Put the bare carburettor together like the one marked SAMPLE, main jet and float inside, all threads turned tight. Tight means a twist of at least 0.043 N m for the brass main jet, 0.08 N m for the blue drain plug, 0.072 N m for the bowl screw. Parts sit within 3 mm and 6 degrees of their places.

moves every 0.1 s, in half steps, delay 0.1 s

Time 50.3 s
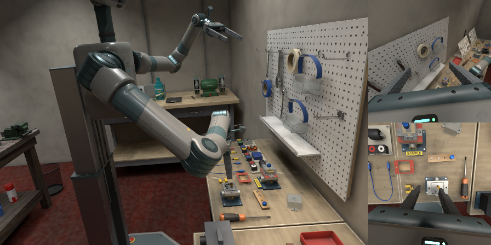C518 R541652495514599500500500400061e508585414 L568508587563546438430500429128e478537663

R491504557506384481500e522464488
R492518560510384483500
R489532560513384485500
R487548561516384488500
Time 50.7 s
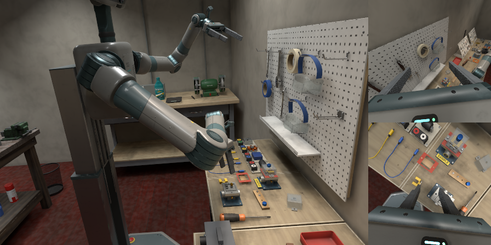C518 R540653506519597515563500422061e511580412 L568507587563546438430500429128e478538663

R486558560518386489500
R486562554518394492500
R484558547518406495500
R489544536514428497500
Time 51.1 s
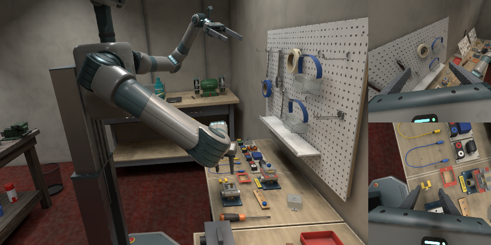C518 R538663516508594534597500476061e513578414 L568507587563546438430500429128e478537663

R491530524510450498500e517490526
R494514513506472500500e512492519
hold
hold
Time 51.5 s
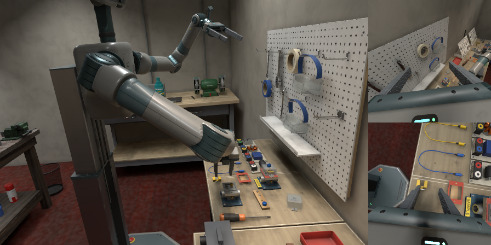C518 R537668520499592540600500504061e515577417 L568507587563546438430500429128e478537663

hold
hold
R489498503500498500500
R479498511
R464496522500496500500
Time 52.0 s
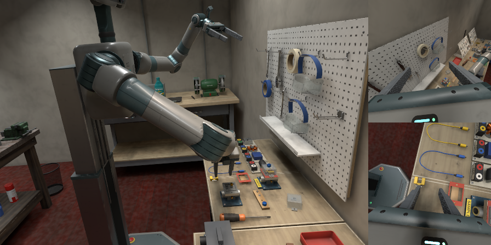C518 R536669520497592540600500506061e515577417 L568507587563546438430500429128e478537663

R459498527500494500500
R457498526
R464500522500496500500
R477500514
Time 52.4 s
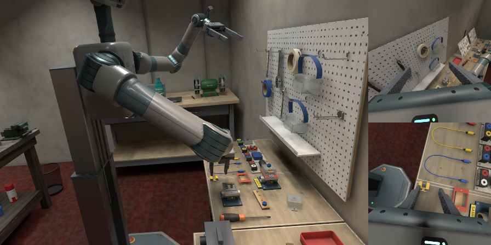C518 R531668524496592540600500508061e515578419 L568507587563546438430500429128e478537663

hold
hold
hold
R492498503500502500500
R485496508500506500500
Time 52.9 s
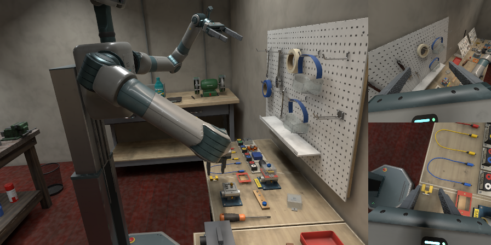C518 R528669526496592540600500509061e514579420 L568507587563546438430500429128e478537663

R479498514501510499500
R479498514501510499500
hold
R492498503500504500500
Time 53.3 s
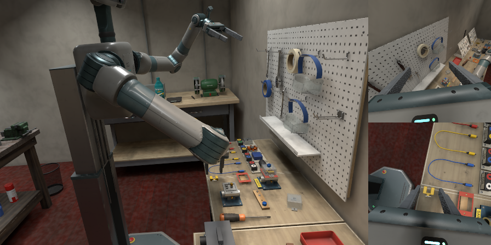C518 R526669528498592540600500505061e513581421 L568507587563546438430500429128e478537663

hold
hold
hold
hold
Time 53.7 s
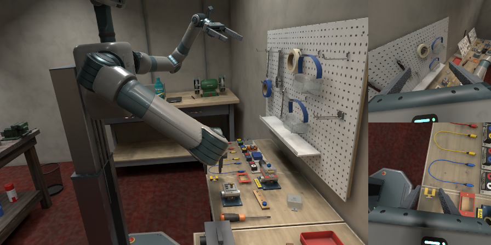C518 R525669529499592540600500503061e513582421 L568507587563546438430500429128e478537663

R499500499
R501506496
R503516494500502500500
R503524494
R501530496
R500532497
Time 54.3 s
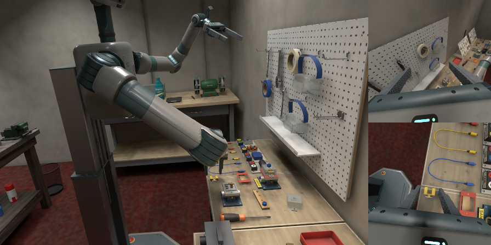C518 R526672528499592540600500502061e512584422 L568507587563546438430500429128e478537663

R498528496
R497520497
hold
R499502499500502500497
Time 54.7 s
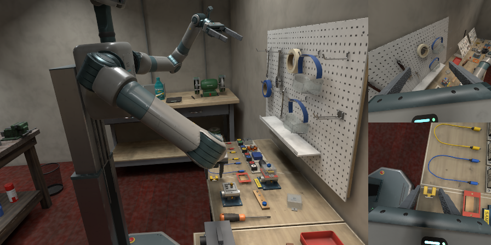C518 R526676528499592540600500502061e511585422 L568507587563546438430500429128e478537663

hold
R500498497500500500497
hold
R499498499500500500497
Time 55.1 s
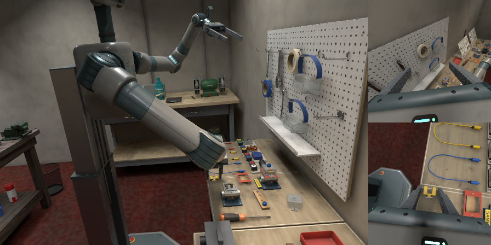C518 R526676528499592540600500502055e511586422 L568507587563546438430500429128e478537663

hold
R499498499500500500497
hold
R499498499499500499497
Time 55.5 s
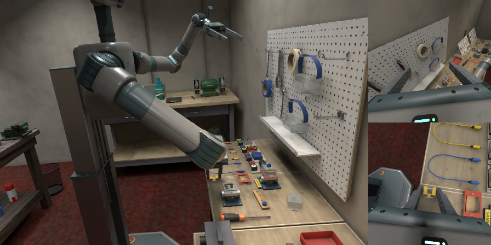C518 R526677528499592540600500502049e511586422 L568507587563546438430500429128e478537663

hold
R499498499500500500497
R497498497
R497498497501500499497
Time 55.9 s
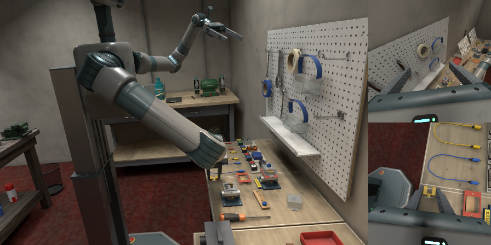C518 R526677528499592539600500502043e511586423 L568507587563546438430500429128e478537663

hold
R499498499500500500497
R499498499500500500500
hold
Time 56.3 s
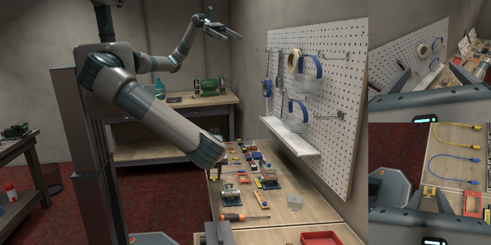C518 R525676528499592540600500502041e510586422 L568507587563546438430500429128e478537663

hold
hold
R500490497
R501480493500506500500
R508458480500520500500
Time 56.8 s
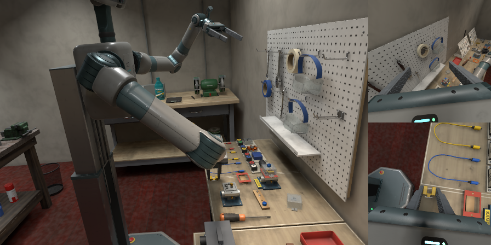C518 R526676528499592540600500502041e511586422 L568507587563546438430500429128e478537663

R514438464500538500500e492488455
R524418441500566500500e478492432
R534406418500588500500
R540406399500608500500
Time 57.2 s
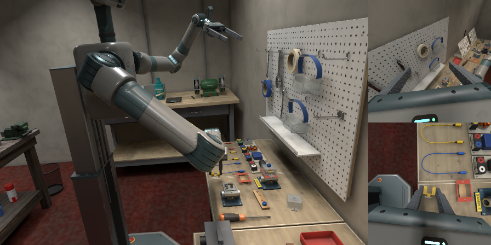C518 R529664520512592538595500470041e508584412 L568507587563546437430500429128e478537663

R544416389501616499500
R544438383501622499500e448528456
R542462382499622499500e455532472
R538486386499616499500
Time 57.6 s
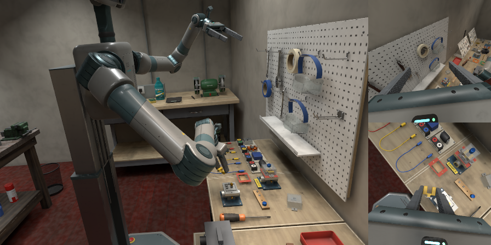C518 R536652503531592525562501422041e501587404 L568507587563546438430500429128e478538663

R532502397499604499500
R523508418499580499500
R514508443499556499500
R506506467497532500500
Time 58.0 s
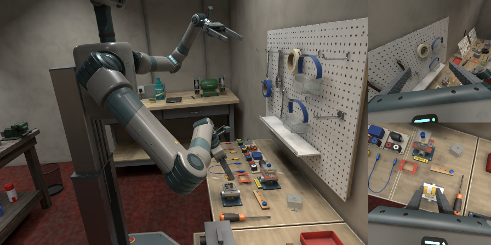C518 R542652486540592503507500400041e493593402 L568507587563546438430500429128e478538663

R501504484
R500500494500504500500
hold
hold
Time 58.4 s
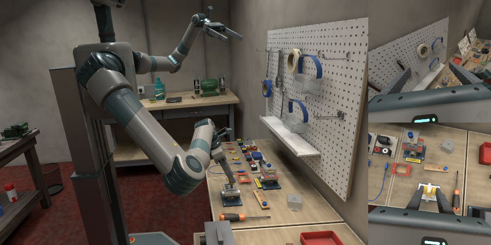C518 R542653485540592500500500400041e493594403 L568507587563546438430500429128e478538663

hold
R499502499
R499506499
R499516499500502500500
R496522499
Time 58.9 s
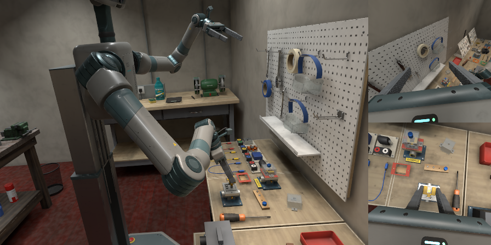C518 R542653484540592500500500400041e492594403 L568507587563546438430500429128e478537663

R496530499
R497532497
R497530497
R499522499
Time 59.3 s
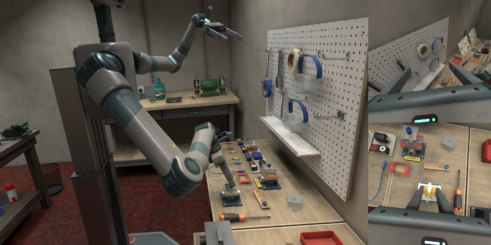C518 R542658485539592500500500400041e491596403 L568507587563546438430500429128e478537663

R499516499
hold
hold
hold
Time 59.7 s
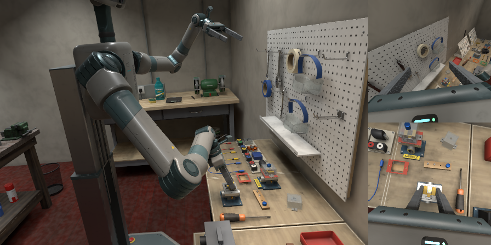C518 R542661485539592500500500400041e490597404 L568507587563546438430500429128e478537663

hold
R499500499500500500515
hold
hold
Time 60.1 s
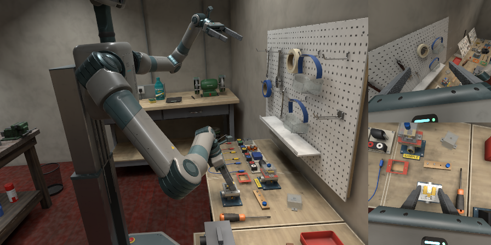C518 R542662484539592500500500400056e490597404 L568507587563546438430500429128e478538663

hold
R499494499
R497488497
R499474499501498499523
R501460501501496499500e518482495
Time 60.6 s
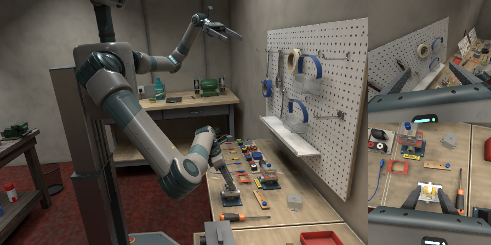C518 R542660484540592500500500400077e490597403 L568507587563546438430500429128e478538663

R508450512501484499500
R517446529500466500500
R528458552499442499500
R540474575500416497500
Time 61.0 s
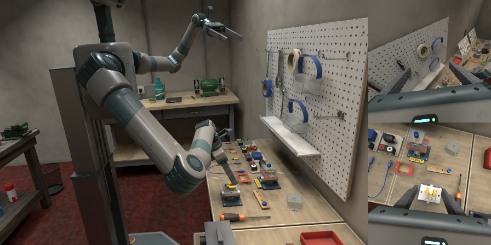C518 R545652489540592506516500401079e496592402 L568507587563546438430500429128e478538663

R548500590501398499500
R551520598504388498500
R549538598504388498500e573434536
R544546589504394498500e572440552
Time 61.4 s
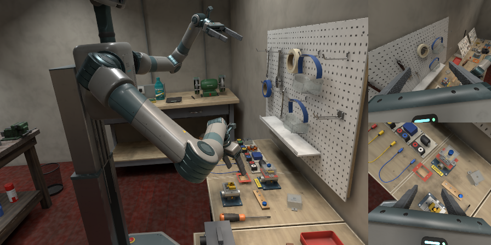C518 R552654503531591526564500423079e503585404 L568507587563546438430500429128e478538663

R541550580504404498500e568448568
R536552570504412498500
R533552565504418498500
R528544555504430498500
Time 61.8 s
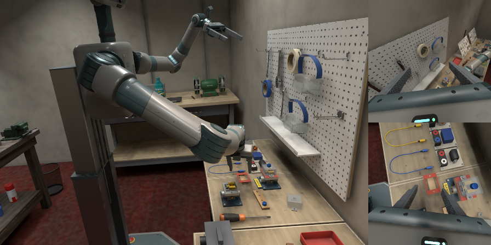C518 R559663516513591540595500469079e514576414 L568507587563546438430500429128e478537663

R522534541504446498500
R513522528501464499500
hold
hold
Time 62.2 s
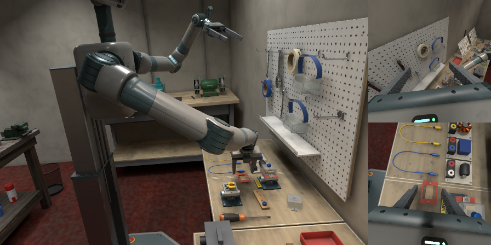C518 R563669524499590543600500500079e519576428 L568508587563546438430500429128e478537663

hold
R497498497501500499500
hold
hold
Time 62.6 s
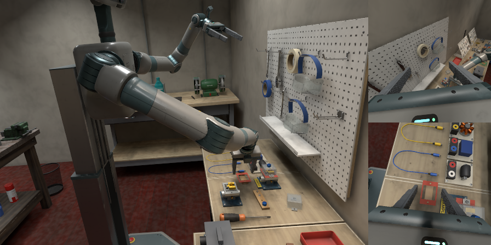C518 R563669524500590543600500501079e519576429 L568507587563546438430500429128e478537663

hold
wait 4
R499502499
R499508499
R500520500
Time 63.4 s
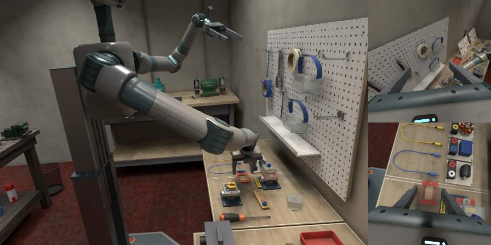C518 R563670524500590543600500501079e518577429 L568507587563546438430500429128e478537663

R499526499
R499526499
R499520499
R499512499
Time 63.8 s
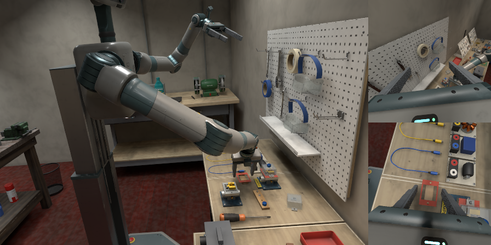C518 R563674524500590543600500501079e517579431 L568507587563546438430500429128e478537663

R499504499500500500497
hold
R499498499
R499498499500500500497
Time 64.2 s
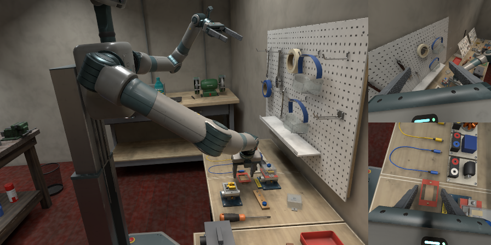C518 R563675524500590543600500501076e517580431 L568507587563546438430500429128e478537663

hold
R497498497500500500497
hold
R497498497500500500497
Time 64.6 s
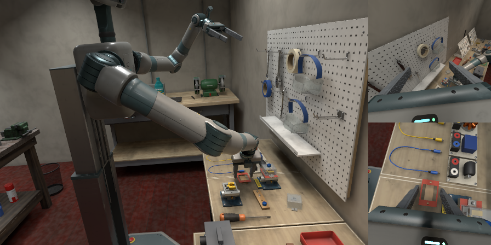C518 R563675524499590543600500501070e517580431 L568507587563546438430500429128e478537663

hold
R499498499500500500497
hold
R499496499500500500497
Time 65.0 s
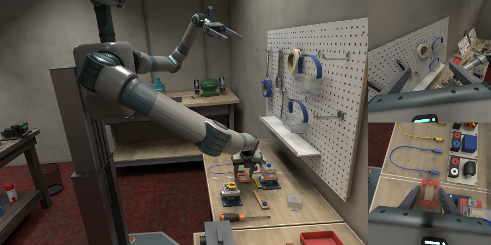C518 R563675524499590543600500501064e517580431 L568507587563546438430500429128e478537663

hold
R499496499500500500497
hold
R499498499500500500497
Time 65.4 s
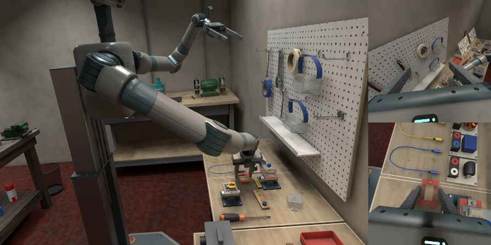C518 R563675524499590543600500501060e517580431 L568507587563546438430500429128e478537663

hold
hold
hold
R496498499
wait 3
R497488494
R494476489
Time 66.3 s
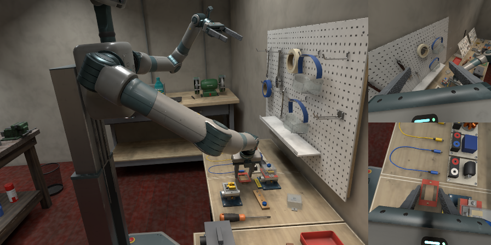C518 R563675524499590543600500501059e517580431 L568507587563546438430500429128e478537663

R489448474
R480426457
R468404431
R459396411
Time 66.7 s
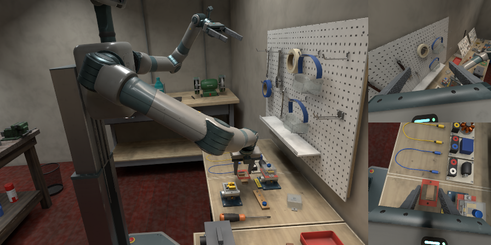C518 R560664518500590543600500501059e518574421 L568507587563546437430500429128e478537663

R449408389
R443430375
R437462361
R434488356e432470373
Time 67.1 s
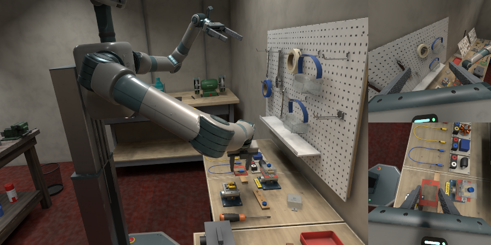C518 R553652501500590543600499501059e514567404 L568507587563546437430500429128e478537664

R434510359
R440520373
R453520400
R466516431499502501500
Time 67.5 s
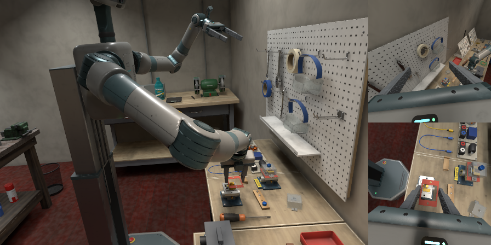C518 R543653478500590543600500501059e502563383 L568507587563546438430500429128e477538664

R480510463
hold
hold
hold
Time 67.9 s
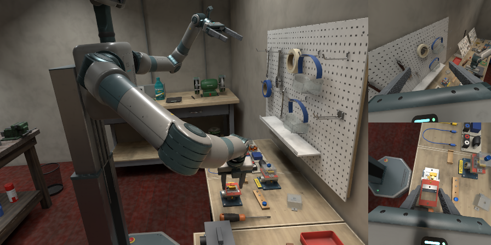C518 R540655472500590543600500500059e496562377 L568507587563546438430500429128e478538663

hold
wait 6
R499498507
R499500518
R499500540
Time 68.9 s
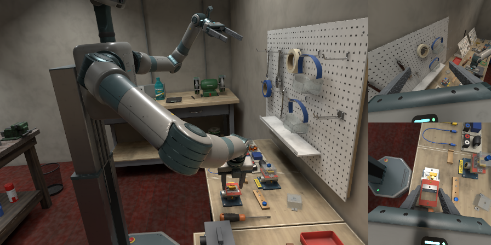C518 R540655473500590543600500500059e497562378 L568507587563546438430500429128e478537663

R498504555
R497508565
R497516562501498499500
R497524548
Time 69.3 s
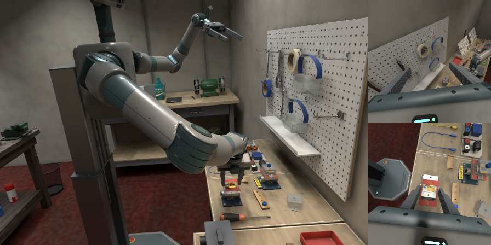C518 R540657483499590543600500500059e501566384 L568507587563546438430500429128e478537663

R497530530e516518530
R498530514e510514522
R499526504
R499520499
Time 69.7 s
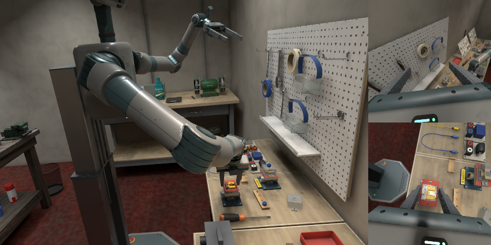C518 R540662487499590543600500501059e503569388 L568507587563546438430500429128e478537664

R499512499
R499508499
hold
hold
